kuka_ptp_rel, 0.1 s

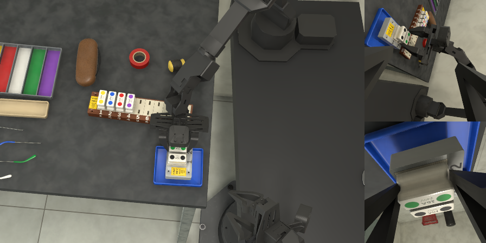R joints 48 22 99 28 41 -58, 348 -64 79, 1 46 -89, -100 4 1, 49. L joints 77 -26 136 -75 27 -21, 230 132 265, 60 -68 -42, 4 -50 87, 66. Camera 385 389 1304, -4 -40 -92, -100 -1 4

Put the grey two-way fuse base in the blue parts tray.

R: PTP_REL {A1 0.01, A2 0.24, A3 0.08, A4 0.08, A5 -0.43, A6 -0.08}
R: GRIP(38.9)
L: GRIP(65.9)
